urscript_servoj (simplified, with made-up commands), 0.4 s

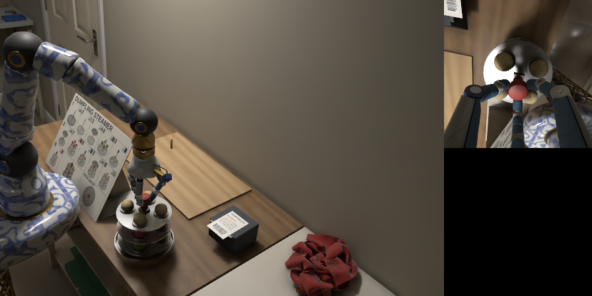R joints 61 8 17 117 -3 55 155, 318 -262 1058, 0 0 -100, -95 31 0, 33, tips 0 -24 147, 21 13 147, -21 12 147. Torso joints 577. Base. Camera -189 -1107 1861, 58 62 -53, 76 -64 9
servoj([1.0667, 0.1431, 0.2937, 2.0459, -0.0487, 0.9605, 2.7071])
rq_move(196)
set_thumb([0.000, -0.024, 0.147])
set_index([0.021, 0.013, 0.147])
set_middle([-0.021, 0.012, 0.147])
set_torso([0.577])
set_base([0.000, 0.000, 0.0000])

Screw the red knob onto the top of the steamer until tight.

servoj([1.1105, 0.1449, 0.3432, 2.0481, -0.0609, 0.9596, 1.8288])
rq_move(178)
set_thumb([0.000, -0.028, 0.147])
set_index([0.025, 0.014, 0.147])
set_middle([-0.026, 0.015, 0.147])
